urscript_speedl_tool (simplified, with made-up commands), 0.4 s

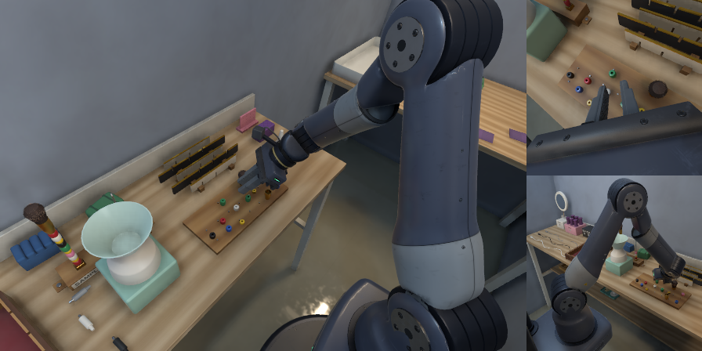R -4 572 491, -66 75 -8, -12 0 99, 21. Base. Camera 659, 6 73 68, 100 -8 0

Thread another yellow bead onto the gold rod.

speedl(in_tool([-0.144, 0.048, -0.090, -0.36, -0.01, 0.39]), a=5)
rq_move(206)
set_base([0.000, 0.000, 0.000])
